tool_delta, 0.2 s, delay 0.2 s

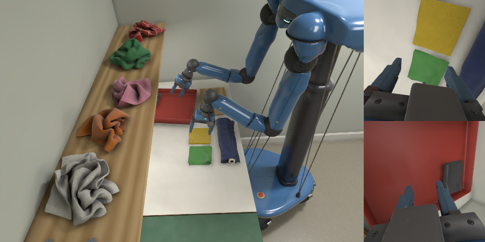R -116 990 1325, -52 85 -2, -85 -52 8, 47. L 18 978 978, -24 97 1, 97 24 0, 90. Base. Camera 1855, -5 68 73, 100 8 0

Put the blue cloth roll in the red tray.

R548440463512508497509 L492517500499500501500 B500500500
